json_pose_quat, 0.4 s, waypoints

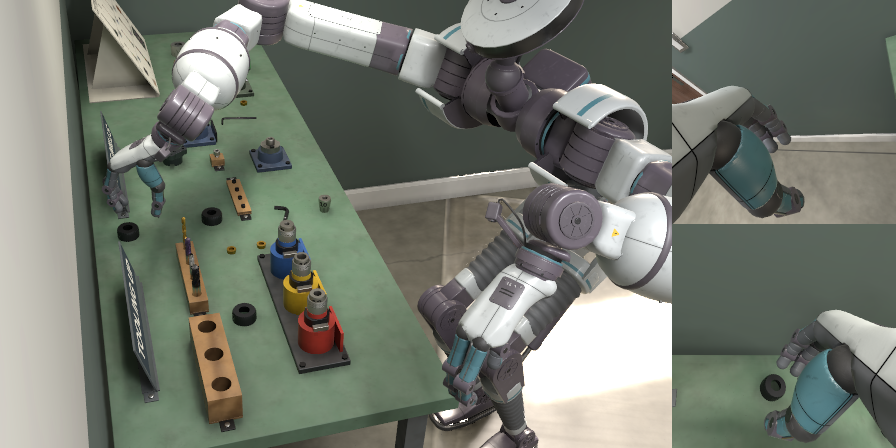R 872 -281 914, 0 1 -100, 65 -76 -1, 60, tips 21 18 153, 34 98 155, 9 99 154. L 661 530 1035, 0 1 -100, -95 -31 0, 62, tips 21 -17 154, 34 -99 155, 9 -99 155. Camera 1293 1104 1851, -45 -69 -57, -85 53 4
{"right": {"position": [0.872, -0.281, 0.914], "rotation": [0.005, -0.938, -0.345, 0.001], "gripper": 0.060, "thumb": [0.021, 0.018, 0.153], "index": [0.034, 0.098, 0.155], "middle": [0.009, 0.099, 0.154]}, "left": {"position": [0.661, 0.530, 1.035], "rotation": [0.002, -0.808, 0.589, 0.003], "gripper": 0.062, "thumb": [0.021, -0.017, 0.154], "index": [0.034, -0.099, 0.155], "middle": [0.009, -0.099, 0.155]}}

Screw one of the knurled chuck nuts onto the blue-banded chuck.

{"right": {"position": [0.890, -0.313, 0.875], "rotation": [-0.002, -0.958, -0.287, -0.001], "index": [0.034, 0.097, 0.155], "middle": [0.009, 0.098, 0.154]}, "left": {"thumb": [0.021, -0.016, 0.154]}}
